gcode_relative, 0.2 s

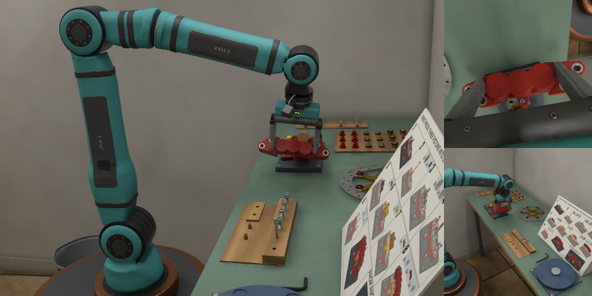R 560 11 92, -12 15 -98, -99 9 13, 102. Camera 550 -1178 505, -15 94 -32, 99 12 -9

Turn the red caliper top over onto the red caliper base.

G91 G1 X4.8 Y15.9 Z7.4 A-6.3 B0.8 C-10.7 S92.4
